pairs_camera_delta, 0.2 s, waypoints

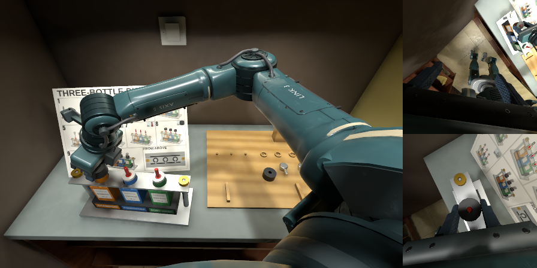R -266 89 482, -41 59 69, 27 -64 72, 42. L -381 -6 17, 0 75 66, 82 -38 43, 110. Base. Head -35 41. Camera 549, 0 -75 -66

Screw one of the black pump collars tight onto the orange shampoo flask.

R: position x=-1 y=+4 z=+0 rotation rx=-0.3 ry=+0.4 rz=-0.5 grip=-9 | L: position x=+0 y=+0 z=+0 | base forward=+0 left=+0 turn_left=+0.0 | head pan=+0.1 tilt=-0.1
